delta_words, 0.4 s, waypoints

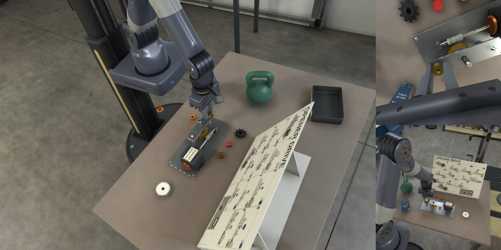R -49 724 628, 0 100 0, -64 0 -77, 22. Base. Camera 1541, -13 77 62, 99 17 0

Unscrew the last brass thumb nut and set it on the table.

R away 1 ccw 47 close 22 B500500500
